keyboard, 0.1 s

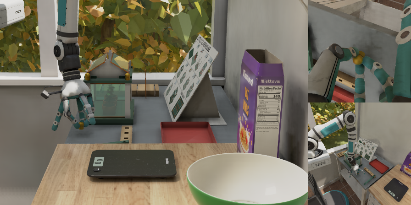R -243 553 1634, 19 94 -29, 63 11 77, 13, tips 0 -16 147, 100 -32 140, 7 11 145, -8 12 146, -88 -28 145. Base. Camera 594, 0 28 96, 100 -1 0

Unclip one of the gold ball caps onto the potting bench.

> f8 x13 thumb 1 -2 0 middle 1 1 1 ring -1 1 1
